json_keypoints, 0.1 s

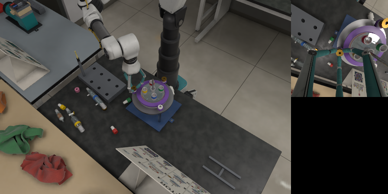R 443 160 182, 0 1 -100, -7 100 1, 22, tips 0 -16 200, 16 10 199, -15 8 199. Base. Camera 861 740 1130, -37 -43 -82, -74 67 -2
{"arm": {"points": [442.5, 159.0, 301.7, 444.2, 138.9, 181.5, 441.1, 180.9, 181.8], "thumb": [0.0, -16.4, 199.5], "index": [15.5, 10.2, 198.8], "middle": [-15.4, 8.2, 199.4]}, "base": [0.0, 0.0, 0.000]}

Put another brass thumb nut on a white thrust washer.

{"arm": {"points": [442.5, 160.5, 304.3, 453.1, 142.1, 184.4, 432.0, 178.6, 184.3], "thumb": [0.0, -17.4, 199.5], "index": [16.6, 10.1, 198.8], "middle": [-15.9, 9.3, 199.4]}, "base": [0.0, 0.1, 0.000]}
